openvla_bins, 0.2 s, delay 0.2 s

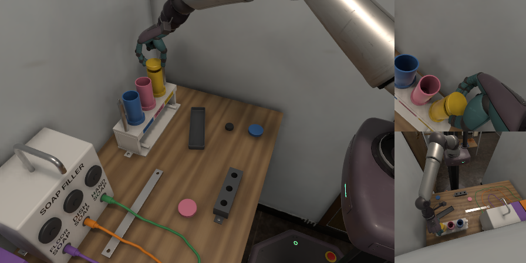R -148 -231 909, 0 68 73, -98 -16 15, 45, tips 15 13 124, 24 73 125, 6 73 125, -10 43 56, -22 42 51. Base. Camera 735, 0 -68 -73

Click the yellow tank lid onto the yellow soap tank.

128 132 132 128 128 128 81 128 128 128 128 128 128 128 128 128 128 128 128 128 128 128 128 128 128
